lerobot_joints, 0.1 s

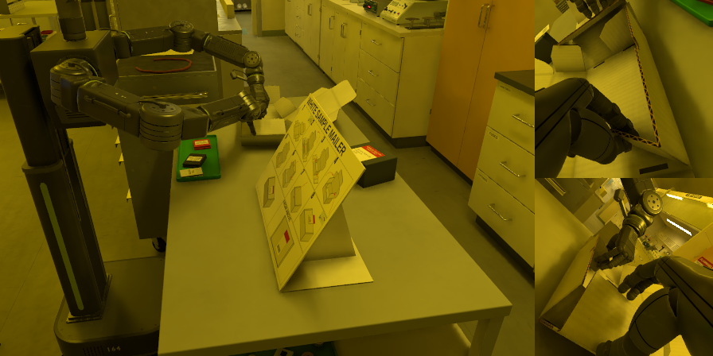R joints 78 46 -89 95 122 -28 -54, 555 -55 86, 21 38 -90, 22 88 42, 57, tips 11 3 104, 20 73 105, 5 73 105, -9 34 56, -18 33 50. L joints 92 36 -111 67 137 -57 -65, 581 158 31, -10 0 -99, -18 98 2, 0, tips 5 -35 103, 17 -36 103, 6 -47 106, -9 -36 47, -18 -36 42. Torso joints 694. Base. Camera 404 -1365 621, 12 86 -49, 99 -15 -2
{"right_j1.pos": 78.3, "right_j2.pos": 46.1, "right_j3.pos": -89.5, "right_j4.pos": 95.1, "right_j5.pos": 122.5, "right_j6.pos": -28.4, "right_j7.pos": -54.1, "right_grip.pos": 71, "right_thumb_x.pos": 11.4, "right_thumb_y.pos": 3.3, "right_thumb_z.pos": 104.1, "right_index_x.pos": 19.6, "right_index_y.pos": 72.7, "right_index_z.pos": 105.2, "right_middle_x.pos": 5.2, "right_middle_y.pos": 72.9, "right_middle_z.pos": 105.1, "right_ring_x.pos": -8.6, "right_ring_y.pos": 33.7, "right_ring_z.pos": 55.7, "right_little_x.pos": -18.4, "right_little_y.pos": 32.6, "right_little_z.pos": 50.2, "left_j1.pos": 91.7, "left_j2.pos": 35.7, "left_j3.pos": -111.1, "left_j4.pos": 66.5, "left_j5.pos": 136.7, "left_j6.pos": -57.2, "left_j7.pos": -65.3, "left_grip.pos": 0, "left_thumb_x.pos": 5.1, "left_thumb_y.pos": -34.9, "left_thumb_z.pos": 102.6, "left_index_x.pos": 17.1, "left_index_y.pos": -35.9, "left_index_z.pos": 102.5, "left_middle_x.pos": 6.0, "left_middle_y.pos": -47.5, "left_middle_z.pos": 105.9, "left_ring_x.pos": -8.6, "left_ring_y.pos": -36.4, "left_ring_z.pos": 47.0, "left_little_x.pos": -18.3, "left_little_y.pos": -35.6, "left_little_z.pos": 42.4, "t1.pos": 693.8, "forward.pos": 0.0, "left.pos": 0.0, "turn_left.pos": 0.0}

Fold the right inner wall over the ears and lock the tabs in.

{"right_j1.pos": 77.1, "right_j2.pos": 45.5, "right_j3.pos": -88.9, "right_j4.pos": 94.7, "right_j5.pos": 123.1, "right_j6.pos": -28.3, "right_j7.pos": -55.3, "right_grip.pos": 52, "right_thumb_x.pos": 17.4, "right_thumb_y.pos": 9.3, "right_thumb_z.pos": 105.1, "right_index_x.pos": 20.6, "right_index_y.pos": 69.7, "right_index_z.pos": 105.2, "right_middle_x.pos": 5.2, "right_middle_y.pos": 69.9, "right_middle_z.pos": 105.1, "right_ring_x.pos": -8.7, "right_ring_y.pos": 33.7, "right_ring_z.pos": 55.5, "right_little_x.pos": -17.4, "right_little_y.pos": 33.0, "right_little_z.pos": 49.7, "left_j1.pos": 91.8, "left_j2.pos": 35.4, "left_j3.pos": -111.4, "left_j4.pos": 66.5, "left_j5.pos": 136.3, "left_j6.pos": -56.6, "left_j7.pos": -64.8, "left_grip.pos": 0, "left_thumb_x.pos": 26.4, "left_thumb_y.pos": -74.4, "left_thumb_z.pos": 72.2, "left_index_x.pos": 16.6, "left_index_y.pos": -29.5, "left_index_z.pos": 99.3, "left_middle_x.pos": 4.0, "left_middle_y.pos": -19.5, "left_middle_z.pos": 84.9, "left_ring_x.pos": -8.9, "left_ring_y.pos": -35.6, "left_ring_z.pos": 46.6, "left_little_x.pos": -18.1, "left_little_y.pos": -35.6, "left_little_z.pos": 42.6, "t1.pos": 693.1, "forward.pos": 0.1, "left.pos": 0.1, "turn_left.pos": 0.0}
